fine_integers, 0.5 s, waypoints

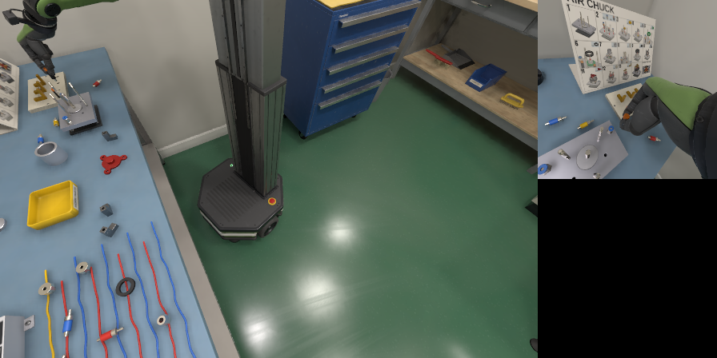R 396 -384 1000, 21 9 -97, 37 -93 -1, 1, tips 15 35 124, 16 56 126, 6 45 63, -10 43 56. Base. Camera 388 582 1417, -40 -37 -83, -71 71 2
39572,-38361,99996,-30136,-5839,-3548,70,1466,3483,12388,1598,5584,12578,630,4524,6293,-1025,4279,5560,0,0,0

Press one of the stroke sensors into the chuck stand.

38226,-34038,95571,-28583,-9493,-3536,0,1660,5003,11850,1901,3824,11879,626,4527,6286,-1021,4199,5609,0,0,-1
